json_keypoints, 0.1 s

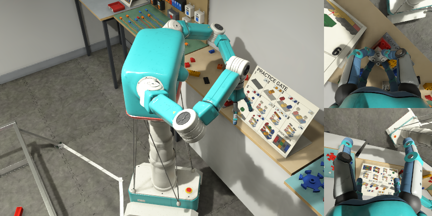R 384 -294 409, -1 0 -100, -15 99 0, 126, tips 0 -73 123, 72 0 123, 0 72 123, -72 0 123. L 384 201 59, 0 -1 -100, -83 -56 0, 25, tips 0 19 122, 18 0 122, 0 -20 122, -20 0 122. Base. Camera 329 -1361 1375, -16 72 -67, 98 18 -5
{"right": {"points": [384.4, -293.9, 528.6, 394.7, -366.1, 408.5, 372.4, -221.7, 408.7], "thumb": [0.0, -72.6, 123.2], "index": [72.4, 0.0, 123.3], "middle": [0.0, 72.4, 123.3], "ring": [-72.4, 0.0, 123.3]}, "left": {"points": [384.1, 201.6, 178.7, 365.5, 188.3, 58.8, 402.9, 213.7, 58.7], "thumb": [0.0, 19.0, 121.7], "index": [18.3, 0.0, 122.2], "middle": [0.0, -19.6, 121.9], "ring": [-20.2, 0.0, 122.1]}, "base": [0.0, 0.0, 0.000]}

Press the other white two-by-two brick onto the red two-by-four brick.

{"right": {"points": [384.3, -293.8, 528.6, 394.6, -366.0, 408.5, 372.4, -221.6, 408.7], "thumb": [0.0, -72.5, 123.2], "index": [72.3, 0.0, 123.3], "ring": [-72.3, 0.0, 123.3]}, "left": {"points": [383.2, 199.0, 174.9, 370.4, 190.1, 54.9, 395.5, 207.4, 54.9], "thumb": [0.0, -2.3, 108.7], "index": [-13.2, 0.0, 100.7], "middle": [0.0, 10.9, 101.0], "ring": [10.6, 0.0, 101.3]}}
